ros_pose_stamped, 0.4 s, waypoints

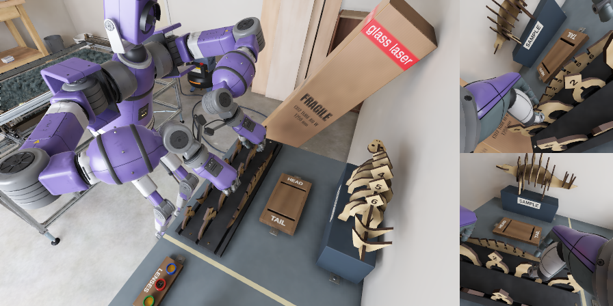R 518 -133 101, -9 33 -94, 99 -5 -11, 14, tips 15 26 124, 15 67 126, 6 44 75, -10 40 66. L 504 56 81, -8 37 -93, -99 -12 4, 11, tips 15 -29 125, 15 -65 126, 6 -43 74, -10 -40 66. Base. Camera 759 -493 640, -39 60 -70, 85 52 -2
right_pose: {position: {x: 0.5176, y: -0.1331, z: 0.1007}, orientation: {x: -0.721, y: -0.671, z: -0.082, w: 0.154}}
right_gripper: {position: 0.0142}
right_thumb: {thumb_x: 0.0155, thumb_y: 0.0262, thumb_z: 0.1244}
right_index: {index_x: 0.0152, index_y: 0.0672, index_z: 0.1257}
right_middle: {middle_x: 0.0062, middle_y: 0.0435, middle_z: 0.0747}
right_ring: {ring_x: -0.0099, ring_y: 0.0403, ring_z: 0.0663}
left_pose: {position: {x: 0.5044, y: 0.0556, z: 0.0808}, orientation: {x: -0.731, y: 0.655, z: 0.156, w: 0.111}}
left_gripper: {position: 0.0108}
left_thumb: {thumb_x: 0.0148, thumb_y: -0.0286, thumb_z: 0.1249}
left_index: {index_x: 0.0153, index_y: -0.0654, index_z: 0.1256}
left_middle: {middle_x: 0.0063, middle_y: -0.0434, middle_z: 0.0743}
left_ring: {ring_x: -0.0099, ring_y: -0.0402, ring_z: 0.0663}
base: {forward: 0.0000, left: 0.0000, turn_left: 0.000}

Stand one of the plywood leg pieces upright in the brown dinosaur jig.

right_pose: {position: {x: 0.5177, y: -0.1332, z: 0.1011}, orientation: {x: -0.721, y: -0.671, z: -0.083, w: 0.154}}
right_gripper: {position: 0.0140}
right_thumb: {thumb_x: 0.0154, thumb_y: 0.0265, thumb_z: 0.1241}
right_index: {index_x: 0.0150, index_y: 0.0674, index_z: 0.1258}
right_middle: {middle_x: 0.0053, middle_y: 0.0435, middle_z: 0.0743}
right_ring: {ring_x: -0.0099, ring_y: 0.0403, ring_z: 0.0664}
left_pose: {position: {x: 0.5024, y: 0.0548, z: 0.0652}, orientation: {x: -0.731, y: 0.656, z: 0.154, w: 0.111}}
left_gripper: {position: 0.0000}
left_thumb: {thumb_x: 0.0149, thumb_y: -0.0386, thumb_z: 0.1249}
left_index: {index_x: 0.0163, index_y: -0.0560, index_z: 0.1257}
left_middle: {middle_x: 0.0063, middle_y: -0.0434, middle_z: 0.0751}
left_ring: {ring_x: -0.0099, ring_y: -0.0402, ring_z: 0.0666}
base: {forward: -0.0001, left: -0.0002, turn_left: 0.000}
